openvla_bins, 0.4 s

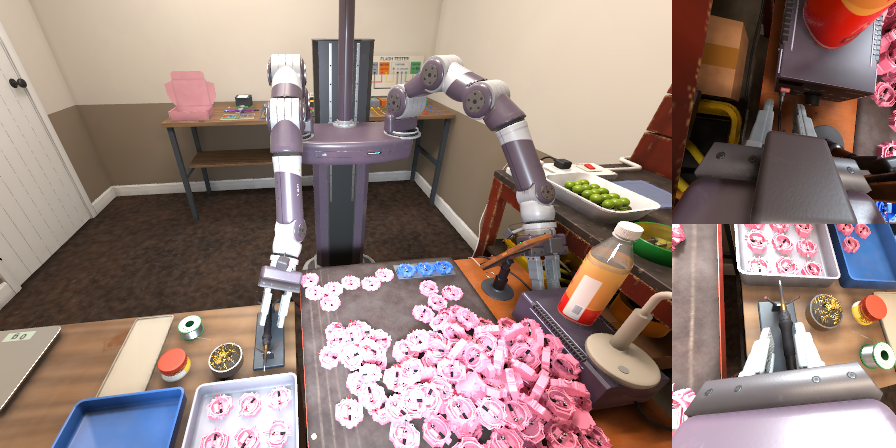R -151 228 707, -17 96 -21, -93 -23 -30, 32. L 507 149 725, 6 100 -8, -99 5 -11, 30. Base. Camera 1303, 0 -84 -54

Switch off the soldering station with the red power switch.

133 79 122 128 128 128 85 119 66 133 139 127 128 81 128 128 128
